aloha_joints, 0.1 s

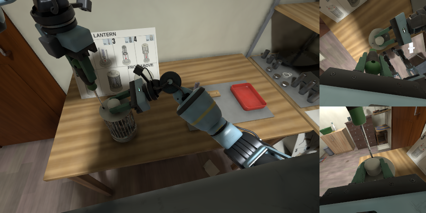R joints 60 11 -37 89 -94 63 -52, 511 75 946, 1 95 -31, 100 -2 -1, 40. L joints 131 27 -92 92 -75 94 22, 509 113 1089, 2 0 -100, -69 -72 -1, 32. Torso joints 435. Base. Head -12 52. Camera 171 -15 1338, 60 -13 -79, -21 -98 0
[2.286, 0.478, -1.610, 1.611, -1.316, 1.648, 0.377, 0.30, 1.045, 0.191, -0.642, 1.559, -1.642, 1.101, -0.912, 0.37, 0.435, 0.000, 0.000, 0.000, -0.209, 0.909]

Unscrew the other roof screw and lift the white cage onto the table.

[2.306, 0.472, -1.640, 1.612, -1.296, 1.630, 0.856, 0.00, 1.046, 0.191, -0.642, 1.560, -1.642, 1.101, -0.911, 0.01, 0.435, 0.000, 0.000, 0.000, -0.208, 0.909]
